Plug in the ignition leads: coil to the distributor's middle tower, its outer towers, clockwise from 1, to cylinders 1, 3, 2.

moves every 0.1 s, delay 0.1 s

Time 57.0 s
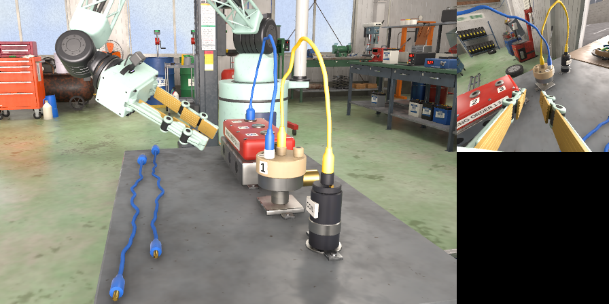C514 R480549486580556479456531416041e452409570

R482504533514506515500
R481504534514506516500
R481504534513506516500
R481505534513506515500
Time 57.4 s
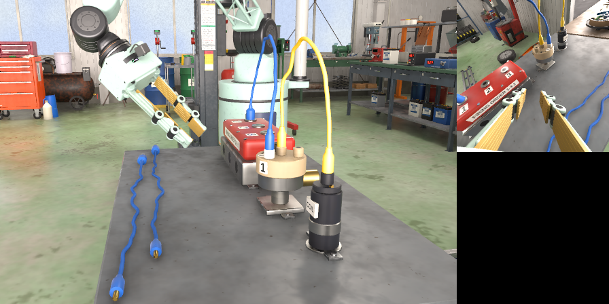C514 R472551501565574482440535428041e456394580

R481505534513507515500
R481506535513507515500
R481505536513508515500
R481506535513508515500
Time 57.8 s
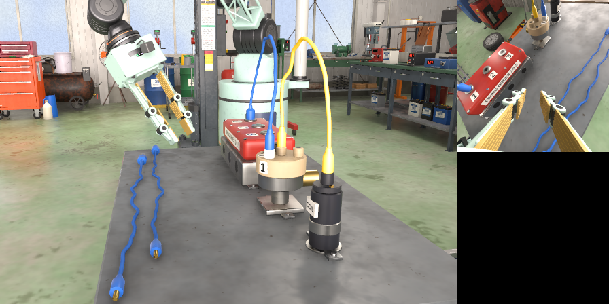C514 R464553517547587488425533442041e461384587

R481506536513508515500
R481506537512508516500
R481507538512509516500
R481506538512509515500
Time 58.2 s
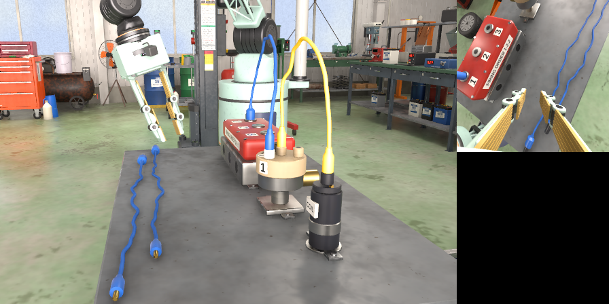C514 R456556531530595497414526456041e465378591

R480508538512509515500
R481507538511509515500
R483507536510509514500
R485506531508508512500
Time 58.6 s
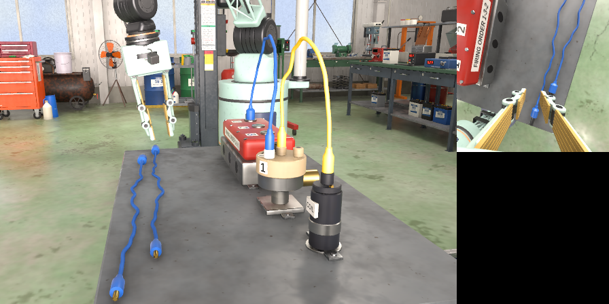C514 R447559550509599509404511475041e469373594

R488505524507506510500
R491503516505504507500
R495503509504502505500
hold
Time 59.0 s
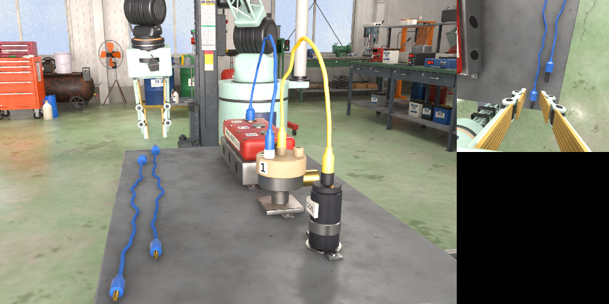C514 R442561560499599515401502484041e470373594

R500500501
R499500500
hold
R500500499500501500500
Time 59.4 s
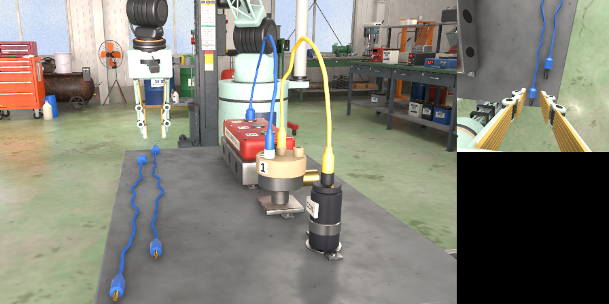C514 R442561560497598517401500484041e471374593

hold
R500504501500500500500
R500511503
R500518504
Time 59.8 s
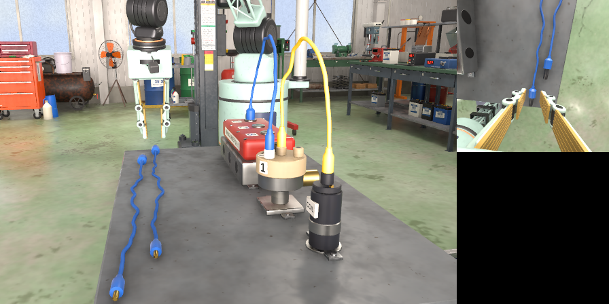C514 R442562560498599517401500485041e470374593

R500521505
R500520504
R500516503
R500512502
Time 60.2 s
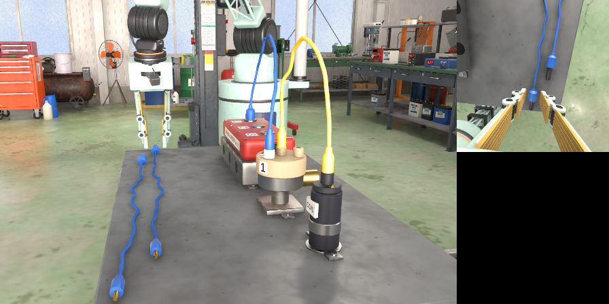C514 R442572563498598517401500485041e466380588

R500509502
R499506501
hold
R500500501
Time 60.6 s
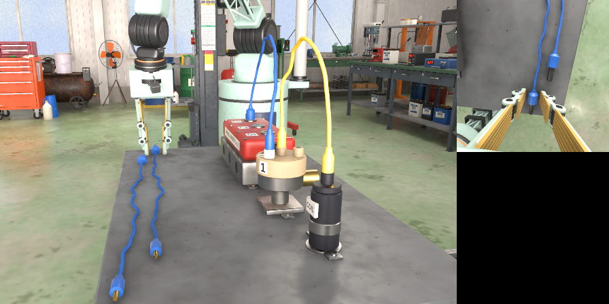C514 R441575563498598517401500485041e465382586

R501500500500500500460
R500500500
hold
hold
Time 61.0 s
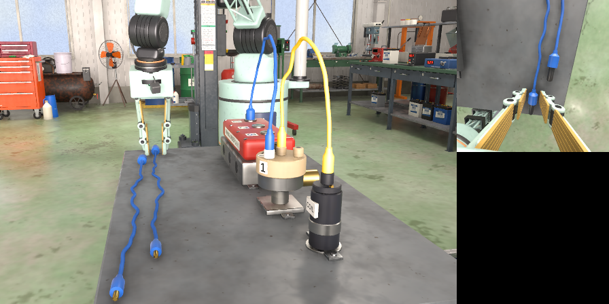C514 R442575563498598517401500485032e465382586

hold
hold
hold
hold
